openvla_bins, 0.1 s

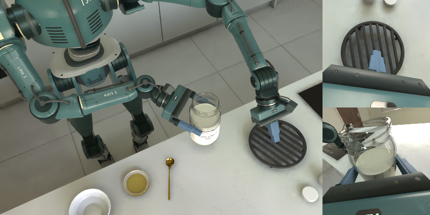R 132 34 936, 88 47 -11, -46 74 -49, 93. L 367 97 989, 30 88 37, -91 38 -17, 0. Camera 920, -8 -58 -81

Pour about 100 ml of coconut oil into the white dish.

124 130 126 130 130 128 193 128 129 129 128 128 128 1
